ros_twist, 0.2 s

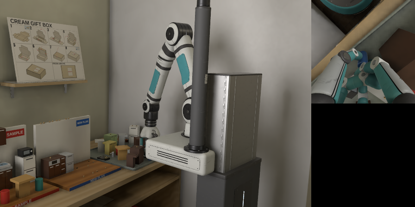R 414 -87 39, 0 0 -100, 100 6 0, 16, tips 0 -16 148, -13 4 121, 10 13 148, -10 13 148, 20 7 93. Base. Camera -687 1110 534, 66 -74 -14, -74 -67 3

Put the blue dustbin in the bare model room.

twist: {linear: {x: 0.000, y: 0.000, z: 0.000}, angular: {x: 0.00, y: 0.00, z: 0.00}}
gripper: {position: 0.002}
thumb: {thumb_x: 0.000, thumb_y: 0.000, thumb_z: 0.000}
index: {index_x: 0.000, index_y: 0.000, index_z: 0.000}
middle: {middle_x: -0.008, middle_y: 0.003, middle_z: -0.001}
ring: {ring_x: 0.000, ring_y: 0.000, ring_z: 0.000}
little: {little_x: 0.000, little_y: 0.000, little_z: 0.000}
cmd_vel: {linear: {x: 0.000, y: 0.000}, angular: {z: 0.00}}
